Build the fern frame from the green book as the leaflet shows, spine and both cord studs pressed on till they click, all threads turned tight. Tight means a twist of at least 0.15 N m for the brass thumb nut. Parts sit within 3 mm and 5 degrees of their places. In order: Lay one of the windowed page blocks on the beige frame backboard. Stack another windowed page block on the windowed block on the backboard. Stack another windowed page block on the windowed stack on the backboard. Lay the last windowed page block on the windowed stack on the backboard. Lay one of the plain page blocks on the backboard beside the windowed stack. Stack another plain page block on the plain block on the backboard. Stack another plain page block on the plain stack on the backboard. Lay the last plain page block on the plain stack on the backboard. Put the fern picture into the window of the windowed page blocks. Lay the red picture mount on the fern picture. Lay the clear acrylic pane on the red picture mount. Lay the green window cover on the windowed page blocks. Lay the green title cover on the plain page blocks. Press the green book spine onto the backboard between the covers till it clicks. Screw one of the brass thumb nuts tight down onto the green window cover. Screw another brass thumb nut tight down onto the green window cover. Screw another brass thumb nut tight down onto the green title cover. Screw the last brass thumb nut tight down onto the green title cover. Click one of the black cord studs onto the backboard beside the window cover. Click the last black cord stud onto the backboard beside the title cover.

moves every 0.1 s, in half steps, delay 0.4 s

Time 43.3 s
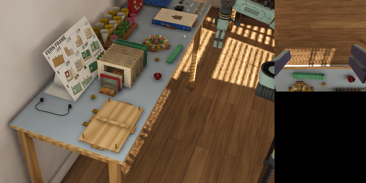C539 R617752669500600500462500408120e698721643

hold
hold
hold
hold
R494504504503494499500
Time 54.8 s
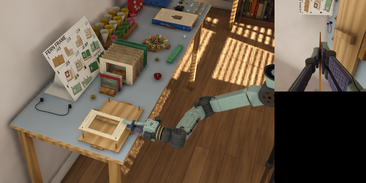C539 R492785544407500538502600506003e592806597

hold
hold
hold
hold
R499498502
hold
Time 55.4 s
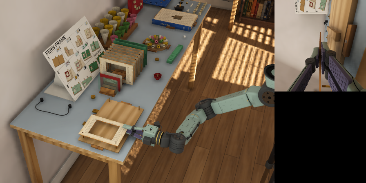C539 R492791543407500537502600505003e594809596

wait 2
R500502500
R501504498
R501506498
R501506498
R500506500
R500506500
R500508500502500501500
R500510500504500500500
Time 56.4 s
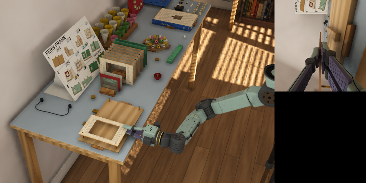C539 R492792543407500537502600505003e594809596

R500510500505500498500
R500510500506500496500
R500508500505500498500
R500504500503500499500
hold
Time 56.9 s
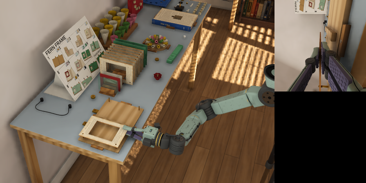C539 R492794543407499537502600507003e595810597

hold
R500500500500500500510
R500500500500500500503
R501500498
R514500494e501498503
